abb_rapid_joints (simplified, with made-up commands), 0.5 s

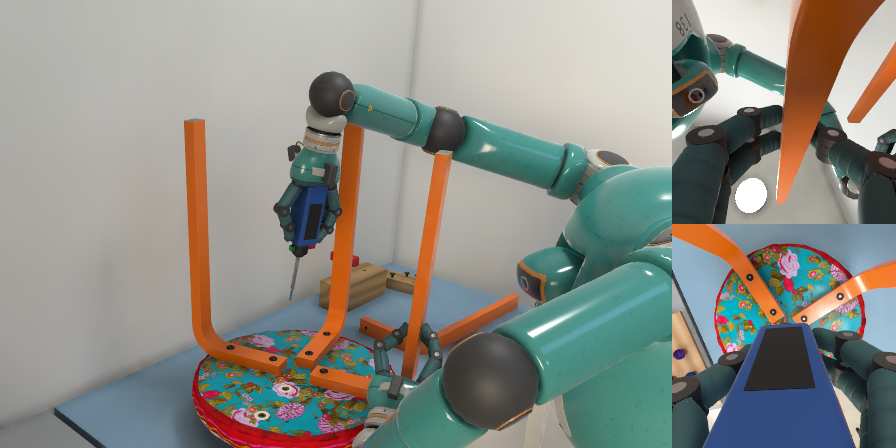R joints 112 24 -65 57 -92 100 10, 563 22 329, 15 -2 -99, -67 -73 -9, 36, tips 0 -25 145, 12 27 146, -12 28 146. L joints 75 57 -114 91 -141 -92 113, 350 109 211, -20 -84 50, 98 -21 3, 13, tips 0 23 144, 12 -7 146, -12 -7 146. Torso joints 474. Base. Camera 364 1021 663, 13 -95 -30, -98 -16 7
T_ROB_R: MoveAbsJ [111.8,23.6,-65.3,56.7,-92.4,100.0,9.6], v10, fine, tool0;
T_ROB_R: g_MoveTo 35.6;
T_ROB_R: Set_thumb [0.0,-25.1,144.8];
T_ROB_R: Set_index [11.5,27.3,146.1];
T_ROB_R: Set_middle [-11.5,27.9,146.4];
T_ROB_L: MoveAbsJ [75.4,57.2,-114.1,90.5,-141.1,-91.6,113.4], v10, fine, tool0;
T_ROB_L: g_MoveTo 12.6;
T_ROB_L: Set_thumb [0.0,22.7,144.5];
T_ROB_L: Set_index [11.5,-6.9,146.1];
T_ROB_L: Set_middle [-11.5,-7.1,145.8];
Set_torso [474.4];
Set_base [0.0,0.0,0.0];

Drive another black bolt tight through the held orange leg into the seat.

T_ROB_R: MoveAbsJ [113.2,33.9,-62.5,48.6,-90.4,101.6,1.7], v300, fine, tool0;
T_ROB_R: g_MoveTo 20.5;
T_ROB_R: Set_thumb [0.0,3.8,132.2];
T_ROB_R: Set_index [11.5,4.1,138.3];
T_ROB_R: Set_middle [-11.5,3.6,138.3];
T_ROB_L: MoveAbsJ [75.2,57.0,-114.1,90.4,-141.1,-91.6,113.4], v10, fine, tool0;
T_ROB_L: g_MoveTo 0.0;
T_ROB_L: Set_thumb [0.0,-3.9,132.9];
T_ROB_L: Set_index [11.5,13.2,135.8];
T_ROB_L: Set_middle [-11.5,16.2,132.4];
Set_base [0.1,-0.1,0.0];
